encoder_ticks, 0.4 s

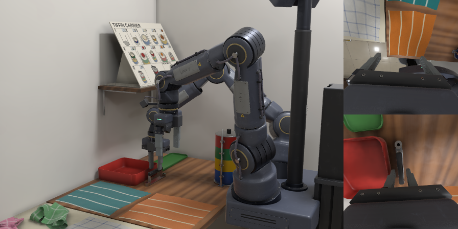R joints -24 59 -18 74 -5 54 107, 567 -72 65, 0 1 -100, -100 0 0, 30. L joints -23 0 -16 116 -21 69 16, 339 236 247, 0 0 -100, 0 -100 0, 110. Torso joints 516. Base. Camera -339 1480 625, 46 -87 -18, -88 -47 1
1773,2717,1847,2885,1991,2660,3269,30,1783,2043,1871,3367,1804,2828,2234,110,516,0,0,2048

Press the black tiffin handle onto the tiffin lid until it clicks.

1778,2745,1844,2883,1991,2634,3271,30,1783,2043,1871,3368,1804,2828,2234,110,516,0,0,2048
